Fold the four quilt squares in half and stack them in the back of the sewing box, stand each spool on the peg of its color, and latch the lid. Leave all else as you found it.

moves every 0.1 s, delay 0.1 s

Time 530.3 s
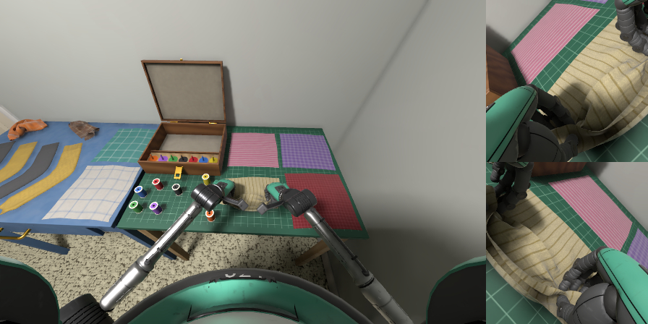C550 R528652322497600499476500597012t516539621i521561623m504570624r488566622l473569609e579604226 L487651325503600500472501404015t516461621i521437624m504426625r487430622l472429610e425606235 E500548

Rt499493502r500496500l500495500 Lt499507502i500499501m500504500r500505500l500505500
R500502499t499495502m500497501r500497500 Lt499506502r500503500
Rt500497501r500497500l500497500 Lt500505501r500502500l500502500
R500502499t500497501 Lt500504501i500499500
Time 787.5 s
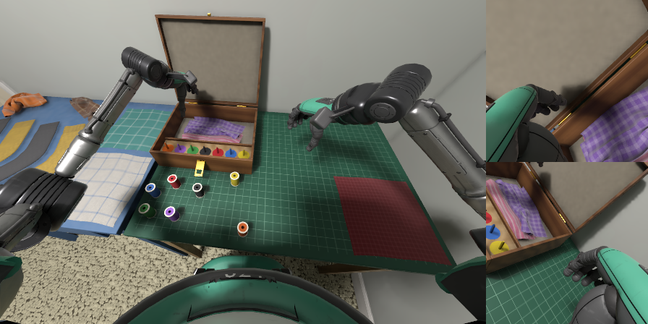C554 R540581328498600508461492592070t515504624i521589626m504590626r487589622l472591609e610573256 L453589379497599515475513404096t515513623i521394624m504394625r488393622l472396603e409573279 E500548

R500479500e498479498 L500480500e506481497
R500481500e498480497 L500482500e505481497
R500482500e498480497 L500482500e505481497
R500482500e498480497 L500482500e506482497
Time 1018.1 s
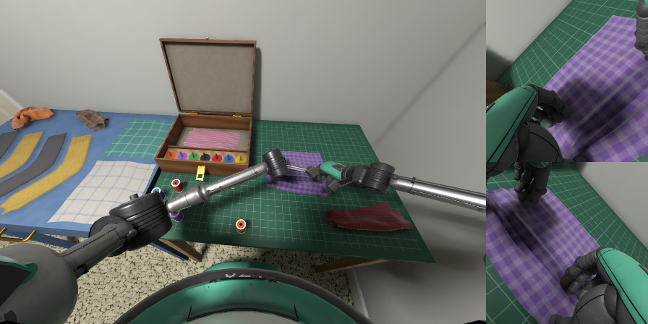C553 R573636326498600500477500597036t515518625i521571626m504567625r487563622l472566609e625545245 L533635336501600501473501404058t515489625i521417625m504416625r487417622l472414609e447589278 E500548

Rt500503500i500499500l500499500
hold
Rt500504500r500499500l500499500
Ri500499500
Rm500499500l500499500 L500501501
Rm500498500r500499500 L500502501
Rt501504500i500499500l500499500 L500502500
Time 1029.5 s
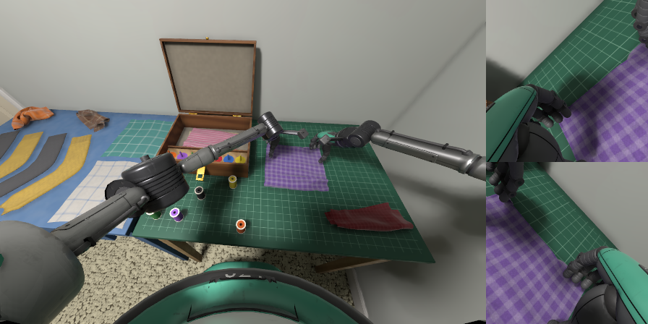C553 R577628357498600498484502599058t515511625i521584626m504585625r487583622l473585609e618550263 L533628364502600497472498404059t516491625i521417625m504417626r488418622l472417609e455571292 E500548

R498489488499501500500t501516498i500493499m500497499 L501489488499503500500t500495500i500504500m500502500l500499500e488496504
R498489486499502500500t500501500i500499500m500498500 L501490485t500501500i500499500m500499500e488500501
R498491484t500503500i500497500m500497500 L501491482499503500500
R498493482500502500500t499492500i500502500m500500501 L501492481499503500500
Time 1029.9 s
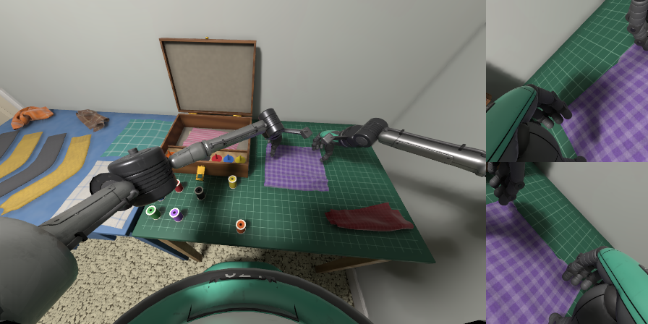C553 R576624352498600497487503599048t516518624i521581626m504582625r487583622l473585609e620547258 L533623358501600497469497405053t515487624i521419625m504418625r488418622l472416609e450570292 E500548

R498495482 L502494482499502500500t500501500
R497496484499501500500i500501500m500501500 L502496483499502500500m500501500
R498498487 L501497487
R499499491 L501498491
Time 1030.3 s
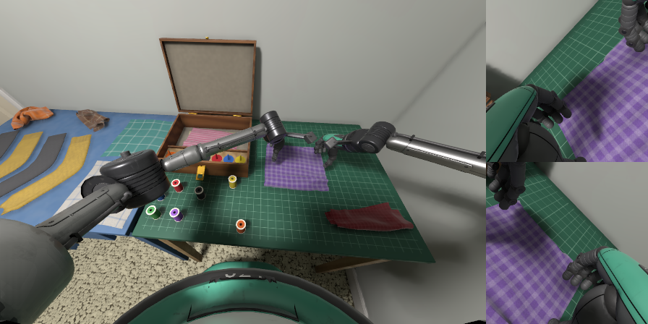C553 R575622345498600497489503599054t515512624i521582625m504582626r487583622l473585609e622546254 L534621351501600496466497406055t515488624i521418625m504418625r488418622l472416610e447571292 E500548

R499500495 L501500495
hold
L500500500500501500500
hold
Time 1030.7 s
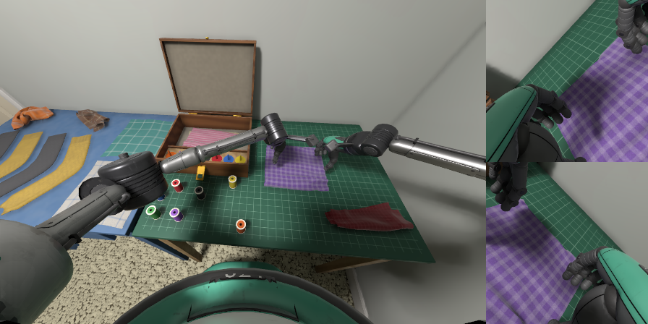C553 R575621343498600497489503599055t515512624i521582626m504582625r487583622l473585609e623545252 L534621349501600496466496406054t515488624i521418625m504418625r488418622l472416610e446572292 E500548

hold
R500501501t500503500i500497500m500497500r500497500l500497500 L499501501t500497500i500503500m500503500r500503500l500502500
R500503502500501500500t500505500i500498500m500499500r500496500l500496500 L499503502t500495500i500502500m500501500l500503500
R500506502t501514499i500493499m500496499 L499506503501500500500t501486499i500507500m500503500l500503500
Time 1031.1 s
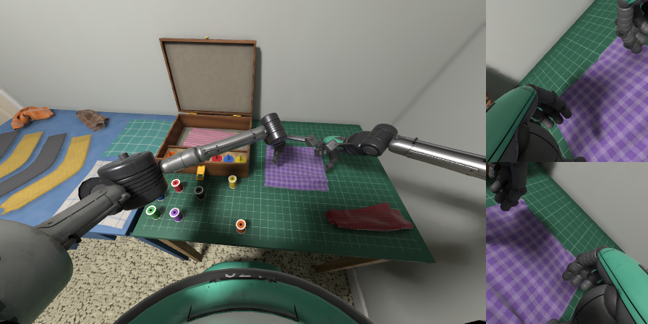C553 R575622343498600496489503599051t515514624i521580626m504580625r487580622l473582609e623546253 L534621349501600496465496406050t515486624i521420625m504420625r488420622l472418610e446572292 E500548

R500507503501501500500t500502500i500498500m500499500 L500507504t500498500i500502500m500501500
R500509504t500498500m500498500 L500509505502500500500t500503500
R500511504501501501500 L500510505
R501511504501502501500 L500511505502500500500i500499500
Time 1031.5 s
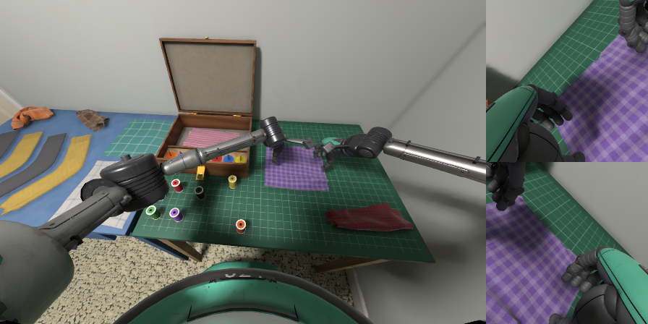C553 R575626345498600498491502600046t515517624i521578626m504578625r487579622l473581609e622547254 L534625352501600498465498406047t515484624i521422625m504421625r488421622l472419610e447573291 E500548

R500511504501502500500 L499511505502500500500
R500511504 L499512504
R500511503501500500500 L499512504501499500500
R500510502 L500510503
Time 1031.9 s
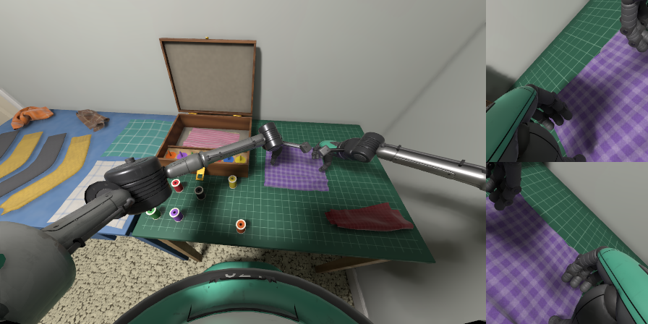C553 R576631346497600499492501600047t515516624i521578626m504578625r487579622l473581609e621550256 L533631354501600500465500406048t515485624i521422625m504421625r488421622l472419610e448574290 E500548

R500509502 L500509502501500499500
R500507501 L500506501
R500505501 L499504501
L499502501
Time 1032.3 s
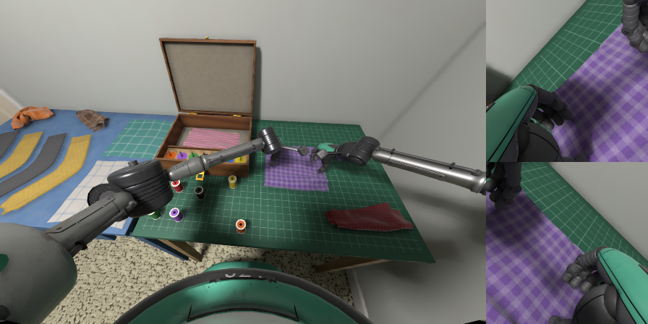C553 R576634347497600499492501600047t515516624i521578626m504578625r487579622l473581609e620551257 L533634354502600500465501406048t515485624i521422625m504421625r488421622l472419610e449575289 E500548

R500500500 L500501500
hold
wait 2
R500501500 L500500500
R500502500 L500501500
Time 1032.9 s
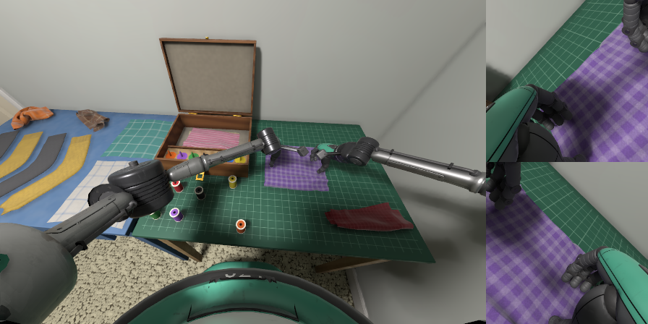C553 R576635347497600499492501600047t515516624i521578626m504578625r487579622l473581609e620551257 L533634355502600500465501406048t515485624i521422625m504421625r488421622l472419610e449575289 E500548

R499502500 L500502500
R500502500 L500502500
R500502500 L500502499
R500502500 L500502499
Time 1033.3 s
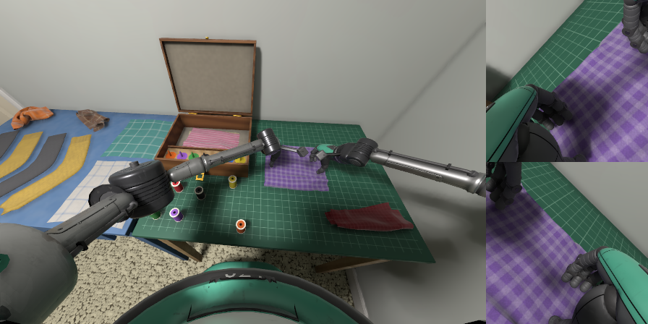C553 R576636347497600499492501600047t515516624i521578626m504578625r487579622l473581609e620552258 L533635355502600500465501406048t515485624i521422625m504421625r488421622l472419610e449576289 E500548

R500502499 L500502500
R500503499m500501501 L500502500
L500502500
R500502499 L500503500
Lm500501500
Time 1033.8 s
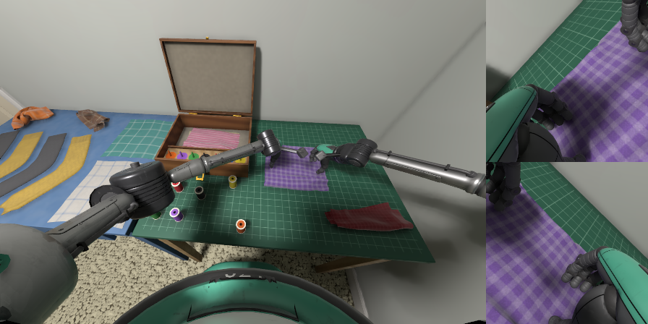C553 R576636348497600500492500600047t515516624i521578626m504578625r487579622l473581609e620552258 L534636355502600501465501406048t515485624i521422625m504421625r488421622l472419610e450576289 E500548

R500503499
L499502500
Rm500501501
Rm500502501
Lt500499501
Lm500501501
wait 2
R500503499500500500500 L500503501499500501500
R500503499501500500500 L500502501498500501500t500500499m500500499
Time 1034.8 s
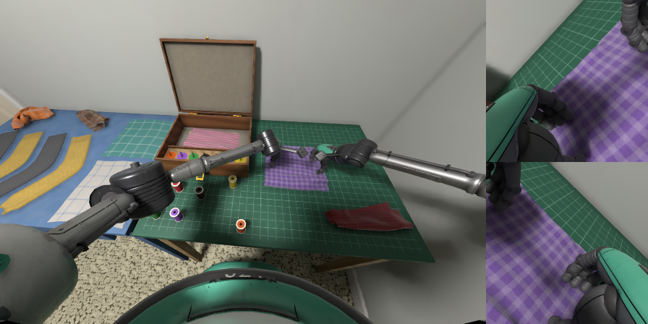C553 R576636348498600500492500600047t515516624i521578626m504578625r487579622l473581609e620552258 L534635355502600500465501406047t515484625i521422625m504422626r488421622l472419610e450576289 E500548

L499502501498500501500
Rt500499501 L499502500
L499502500m500499500
hold
hold
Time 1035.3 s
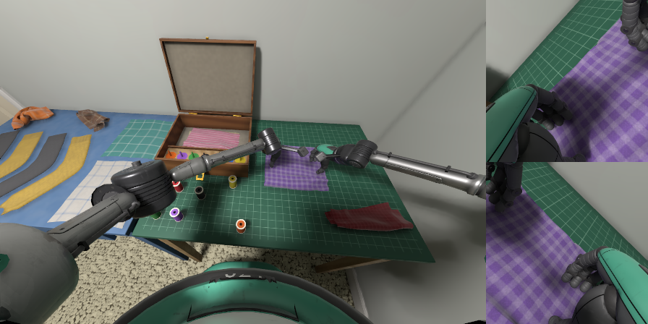C553 R576636348498600501492499600047t515516625i521578626m504579626r487579622l473581609e620552257 L534635355501600499465499406048t515484624i521422625m504422625r488421622l472419610e451575289 E500548

Rt500498500 L499503500m500500501
R500503499
Rm500501500
Rt501498500
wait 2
Rt500505500i500494500m500494500r500494500l500494500 Lt500495500i500506500m500505500r500506500l500504500
R500502498t500510500i500489500m500489500r500489500l500489500 L499503499t500489500i500511500m500510500r500511500l500510500
R501503497t501507499i500497499m500498499r500494500l500494500 L498502497t500495500i500503500m500502500r500506500l500506500
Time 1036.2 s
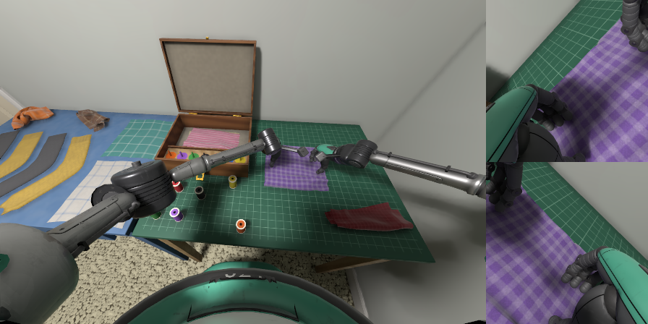C553 R575636347498600501492499600041t515518625i521572626m504575626r487573622l473575609e620552257 L534635355501600499465500406039t515480624i521426626m504424625r488426622l472424610e450575289 E500548

R501503497t501515498i500495499m500496499r500495500l500496500 L498503496t501489498i500505499m500505499r500504500l500505500
R500503497t501520496i500493498m500495498r500496500l500497500 L498503497t501484496i500509498m500506499r500504500l500504500
R500502497t501518496 L498503497i500510498
Rt501513497i500494499m500495499r500497500l500496500 L498502497500500500500i500509498m500505499r500504500l500504500
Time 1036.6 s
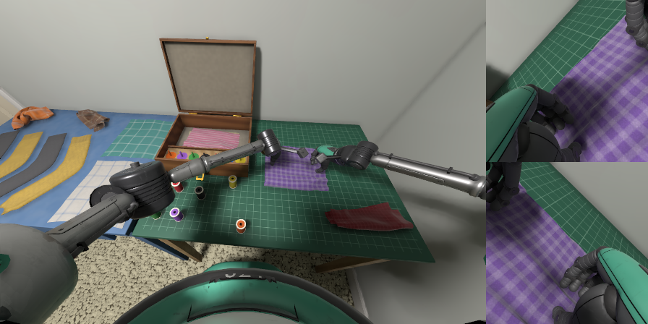C553 R575636346497600501492499600016t516536621i521564624m504570624r487567622l472570609e620552256 L533636354501600499465500406017t516464621i521433624m504431624r488432622l472430610e449576289 E500548

R501501497t501506499i500496500m500495500r500497500l500496500 L498502497t500495499i500507499m500504499r500504500l500504500
R501502496i500496500r500497500 L498502497
R500500500t499486504i500505502m500499501r500502500l500503500 L500499500500500500500t500497500i500505499m500503500l500503500
Rt499494503i500502501r500498500l500498500 Lt500497500i500505499m500503500r500502500l500503500
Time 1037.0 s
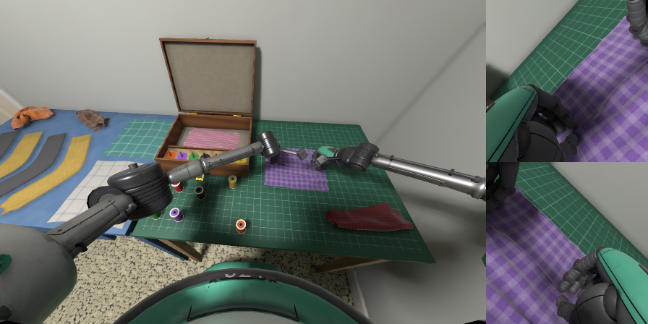C553 R576636346498600501492499600011t516539622i521561624m504567624r487565622l472567609e620552256 L533636353501600499465500406007t516459620i521439624m504435624r488436622l472434610e448577289 E500548

R500500501t500503500i500498500m500498500r500497500l500497500 Li500504499m500503500r500503500
Rt501513496i500493498m500497499 Lt500497499i500503500m500503500r500503500l500503500
Rt501512496i500493498m500496499r500497500l500497500 Lt500497499i500503500m500503500r500503500
Rt499486503i500507501m500501501r500506500l500506500 Lt500500501i500501500l501503500
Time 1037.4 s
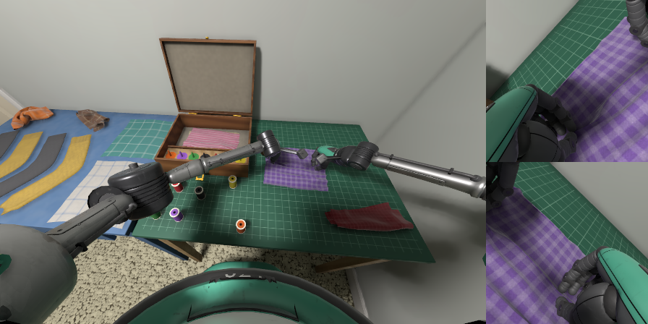C553 R576636346498600501492499600002t517544620i521558623m504564624r487562622l472564609e620552256 L533636353502600499465500406000t516456620i521443623m504439624r488440622l472438610e449576289 E500548

Rt498481504i500510502m500504502 Lt500503502i500499501r500502500
Lt499504502m500500501r500502500l500502500
Rt499491501 Lm500500501r500503500l500502500
Rt500494501m500503501 Lt499504502
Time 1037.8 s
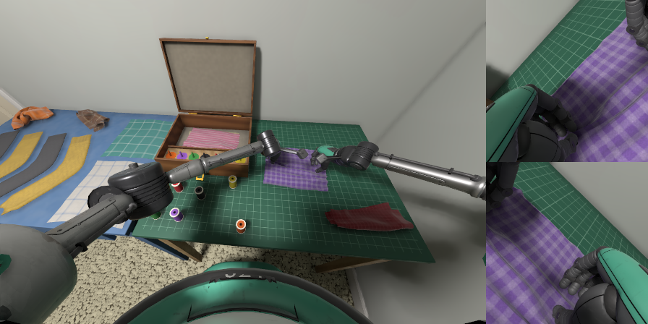C553 R576636346497600501492499600023t515529624i521567625m504566625r487568622l472570609e620552256 L533636353502600499465500406003t516459622i521442624m504440624r488442622l472440610e449576289 E500548

Rt500495501 Ll500502500
Rt500495501 Lt500503501i500499501r500501500
Ri500499500 Lt500502501r500501500
Rm500502500 Ll500501500
Lt500502500r500501500
Lt500501500m500501500r500501500l500501500
Rm500499500
hold
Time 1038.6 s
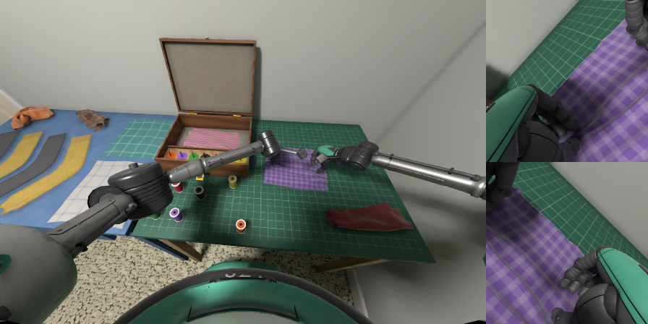C553 R576636346497600501492499600027t515526624i521567625m504569625r487568622l472570609e620552256 L533636353502600499465500406009t515464624i521441625m504440625r488445622l472443610e449576289 E500548

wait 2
Lt500497499i500502500m500501500
L500501500t501493498i500503499m500502500
Li500503499
hold
L500501499r500501500
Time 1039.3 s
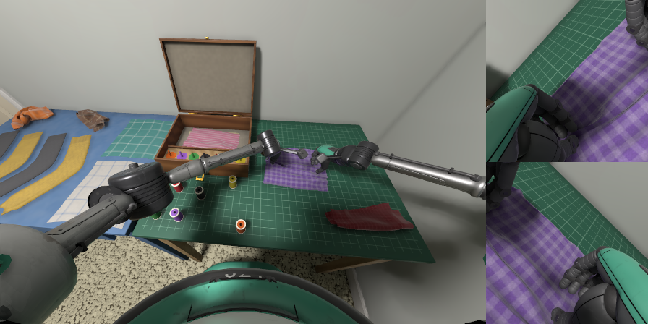C553 R576636346497600501492499600026t515526624i521567625m504568625r487568622l472570609e620552256 L533636353502600500465500406001t516459622i521444624m504442625r488445622l472443610e449576289 E500548

Li500501500l500501500
R500502499
L500502500m500501500
Rt500497501 Lt500498500i500501500
L500501499
Li500501500m500501500
R500501500 Li500502499m500502499r500501500l500501500
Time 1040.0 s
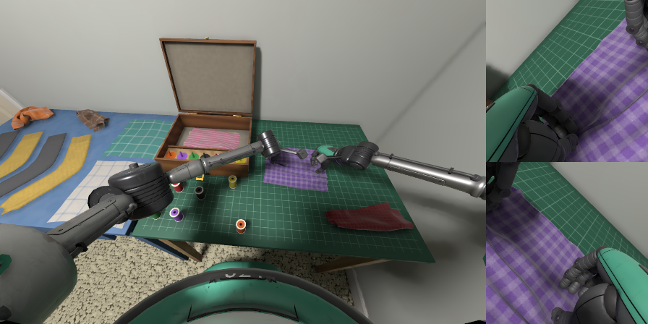C553 R575636346498600501492499600026t515526625i521567625m504568625r487568622l472570609e620552256 L533636353502600500465500406000t516458623i521444624m504443624r488447622l472445610e449576289 E500548

Lt500498499
Lm500502500
R500502499
hold
hold
hold
R500501499
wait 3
R500502500499500500500t500498500
hold
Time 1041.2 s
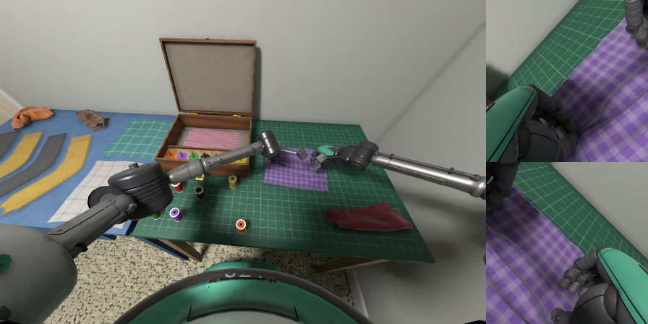C553 R575636346498600501492499600026t515526625i521567625m504568625r487568622l472570609e620552256 L533636353502600500465500406000t516458622i521444624m504444624r488447622l472445610e449576289 E500548

R500502500499500500500
hold
R500502499
hold
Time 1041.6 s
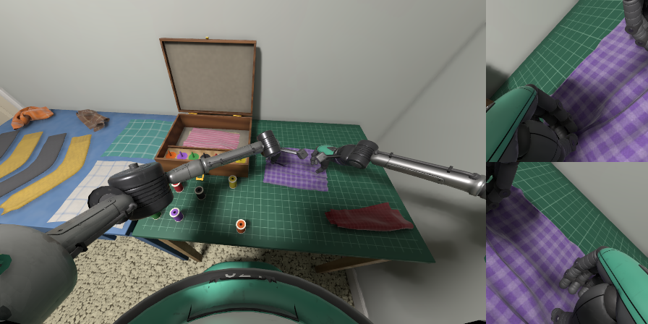C553 R575636346498600500492500600026t515526624i521567625m504568625r487568622l472570609e620552257 L533636353502600500465500406000t516458622i521444624m504444624r488447622l472445610e449576289 E500548

hold
hold
R500503499
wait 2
Rt500505500i500495500m500495500r500494500l500495500
hold
R500502498i500495500m500495500r500494500l500495500
Rt500507500i500497500m500495500l500496500
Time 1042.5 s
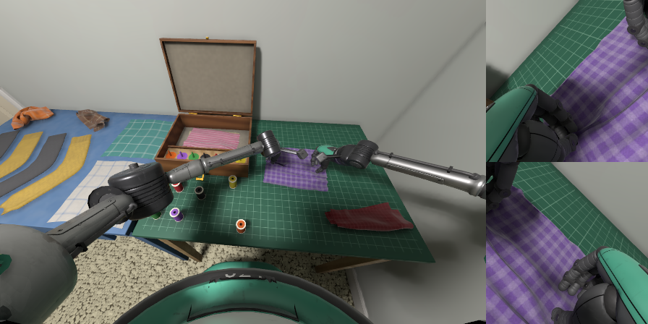C553 R575636346498600500492500600020t515528625i521562625m504564625r487562622l472565609e620552257 L533636353502600500465500406000t516458622i521444624m504444624r488447622l472445610e449576289 E500548

R501502499t501507498i500497499m500499499r500495500l500494500
R501503499t501514496i500493498m500497499r500495500l500494500
R500502499t502519494i500491497m500495498r500495500l501495500
R500502499
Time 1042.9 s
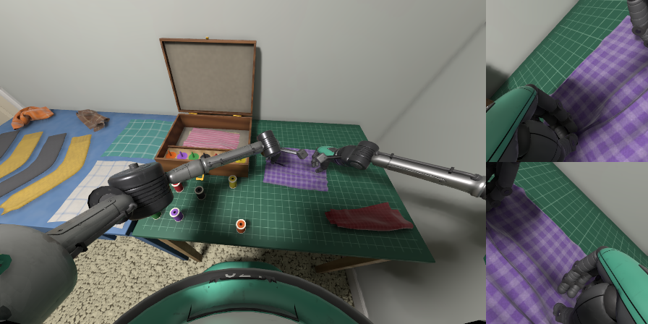C553 R576636345498600499492500600007t515536623i521557624m504561625r487557622l472559609e620552256 L533636353502600500465500406000t516458622i521444624m504444624r488447622l472445610e449576289 E500548

hold
Rt500504499m500499500r500499500l500499500
Rt500501500i500497500r500499500
R500502500t500498501i500498500m500501501l500499500
Rt500497501i500499500r500498500l500499500
